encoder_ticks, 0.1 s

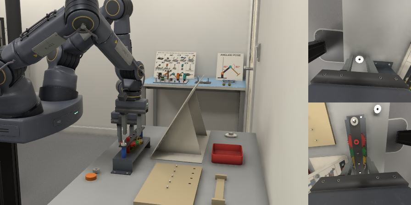R joints -3 60 30 101 -61 54 -17, 427 -6 885, -1 -1 -100, -100 0 1, 42. L joints -24 60 -26 123 38 4 62, 350 160 796, 0 0 -100, 100 0 0, 38. Torso joints 580. Base. Camera 783 -1205 1257, -22 95 -21, 97 22 1
2009,2729,2394,3193,1352,2658,1854,42,1773,2730,1749,3446,2477,2096,2750,38,580,0,0,2048

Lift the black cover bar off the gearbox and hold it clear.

2003,2753,2379,3183,1336,2638,1864,42,1774,2730,1749,3446,2477,2096,2750,38,580,0,0,2048
